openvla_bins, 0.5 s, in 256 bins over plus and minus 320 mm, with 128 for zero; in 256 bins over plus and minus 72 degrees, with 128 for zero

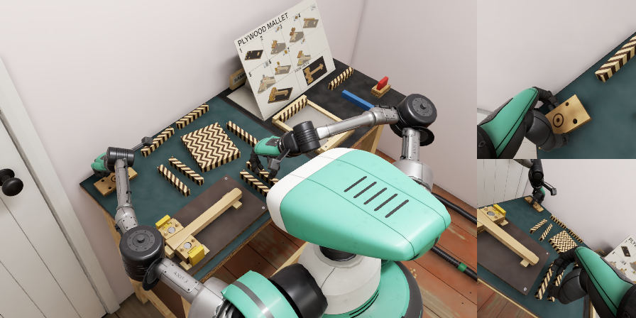R 73 35 1253, 0 66 75, -76 -49 43, 26, tips 15 26 125, 24 67 125, 6 67 125, -10 40 66, -22 39 60. L -386 57 1414, -3 66 75, 70 55 -46, 52, tips 14 -11 124, 24 -78 125, 6 -78 125, -10 -40 62, -21 -40 56. Base. Camera 1116, 0 -66 -75

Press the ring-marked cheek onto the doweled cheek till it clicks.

128 128 128 128 128 128 68 128 128 128 128 128 128 128 128 128 128 128 128 128 128 128 134 112 102 128 134 135 98 128 128 128 128 128 128 128 128 128 128 128 127 128 128 127 128 128 128
